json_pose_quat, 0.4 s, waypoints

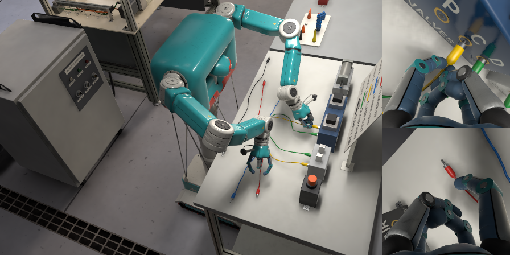R 420 -311 100, 12 -54 -84, -16 82 -55, 0, tips 0 16 98, 23 0 123, 0 -16 74, -23 0 123. L 541 42 65, 55 2 -84, 84 3 55, 0, tips 0 -16 97, 8 0 123, 0 15 74, -6 0 122. Base. Camera 754 -1122 1437, -41 52 -75, 88 45 -16
{"right": {"position": [0.420, -0.311, 0.100], "rotation": [0.033, -0.095, 0.953, -0.284], "gripper": 0.000, "thumb": [0.000, 0.016, 0.098], "index": [0.023, 0.000, 0.123], "middle": [0.000, -0.016, 0.074], "ring": [-0.023, 0.000, 0.123]}, "left": {"position": [0.541, 0.042, 0.065], "rotation": [0.200, 0.667, 0.688, 0.205], "gripper": 0.000, "thumb": [0.000, -0.016, 0.097], "index": [0.008, 0.000, 0.123], "middle": [0.000, 0.015, 0.074], "ring": [-0.006, 0.000, 0.122]}, "base": [0.000, 0.000, 0.000]}

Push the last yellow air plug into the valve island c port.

{"right": {"thumb": [0.000, 0.024, 0.085], "middle": [0.000, -0.017, 0.080]}, "left": {"position": [0.549, 0.043, 0.065], "rotation": [0.203, 0.668, 0.686, 0.206], "thumb": [0.000, -0.024, 0.084], "index": [-0.005, 0.000, 0.115], "middle": [0.000, 0.017, 0.079], "ring": [0.009, 0.000, 0.112]}}
